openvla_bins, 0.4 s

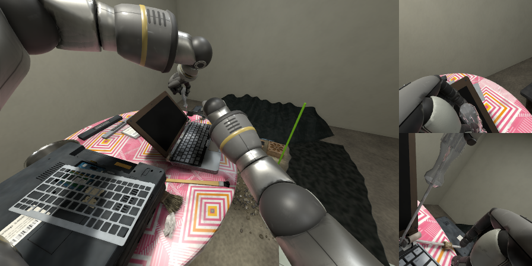R 19 -81 624, -12 46 88, 4 -88 47, 7, tips 13 25 105, 13 53 106, 6 37 62, -8 34 55, -18 33 50. L -65 -159 532, 13 48 87, 92 27 -28, 7, tips 12 -25 104, 14 -51 106, 5 -38 52, -9 -36 47, -18 -35 43. Camera 387, 0 -79 -61

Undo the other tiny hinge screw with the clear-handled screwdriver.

128 128 128 128 128 128 22 128 128 128 128 128 128 128 128 128 128 128 128 128 128 128 129 128 128 126 86 89 0 129 128 128 128 128 128 128 128 128 128 128 128 128 128 128
